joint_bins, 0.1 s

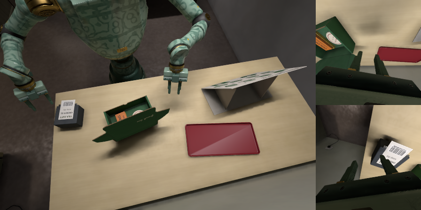R joints -34 45 35 132 77 -104 28, 288 -482 144, 30 -16 -94, -20 95 -22, 67. L joints 50 41 -55 115 74 -98 57, 498 157 177, 43 -19 -88, 51 86 7, 36. Torso joints 371. Base. Camera 785 -77 853, -34 17 -92, 41 91 2

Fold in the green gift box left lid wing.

146 146 106 130 131 125 140 148 130 129 131 124 135 134 112 83 128 128 128 128
